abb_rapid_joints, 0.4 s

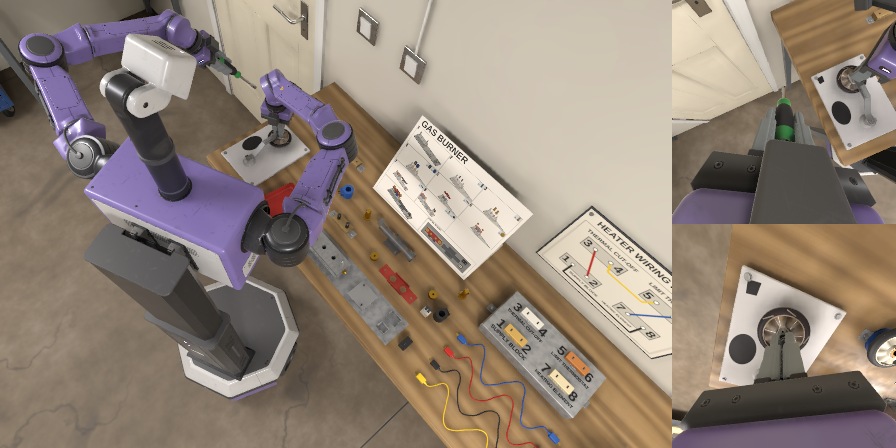R joints 92 5 71 68 73 88 30, 538 26 75, -1 0 -100, 11 -99 0, 7. L joints 120 58 53 98 102 51 131, 602 239 212, 40 -42 -82, -85 -50 -16, 25. Torso joints 819. Base. Camera -274 -451 1250, 44 13 -89, 40 -92 7
T_ROB_R: MoveAbsJ [91.7,4.8,71.4,68.1,73.1,87.9,29.5], vmax, fine, tool0;
T_ROB_R: g_MoveTo 6.7;
T_ROB_L: MoveAbsJ [120.0,58.4,53.2,97.7,102.0,51.1,131.3], vmax, fine, tool0;
T_ROB_L: g_MoveTo 25.0;
Set_torso [819.3];
Set_base [0.0,0.0,0.0];

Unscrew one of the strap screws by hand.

T_ROB_R: MoveAbsJ [93.5,4.4,68.8,68.4,76.5,85.4,-23.9], vmax, fine, tool0;
T_ROB_R: g_MoveTo 3.9;
T_ROB_L: MoveAbsJ [120.0,58.5,53.2,97.7,102.0,51.1,131.1], vmax, fine, tool0;
T_ROB_L: g_MoveTo 9.0;
